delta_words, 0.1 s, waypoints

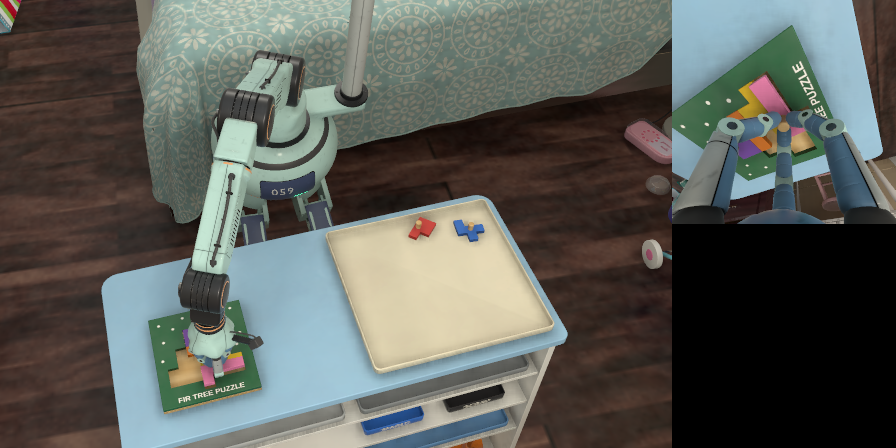R -230 1399 843, -3 100 1, -70 -1 -72, 8, tips 0 -13 146, 10 5 146, -10 6 146. Base. Camera 1453, 1 75 66, 100 -1 0

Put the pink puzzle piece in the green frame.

R down 9 close 8t500515492i480489487m521488486 B499500500
